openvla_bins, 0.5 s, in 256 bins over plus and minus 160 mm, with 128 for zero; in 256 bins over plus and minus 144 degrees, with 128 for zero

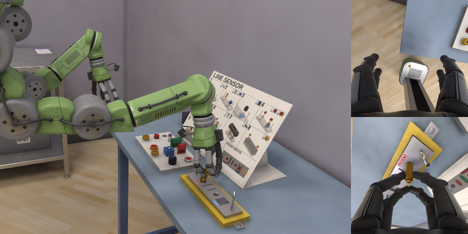R 106 166 1022, 16 96 25, 49 -29 82, 11, tips 18 -14 146, 18 13 146, -18 4 145, -18 -6 145. L -291 -67 1425, 15 93 34, 57 20 -79, 126, tips 18 74 147, 18 -74 147, -18 -74 147, -18 74 147. Base. Camera 598, 6 -92 -38

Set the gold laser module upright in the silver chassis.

122 120 129 122 132 118 0 128 128 128 128 128 128 128 128 128 128 128 128 128 128 128 128 128 128 255 128 128 128 128 128 128 128 128 128 128 128 128 128 128 128
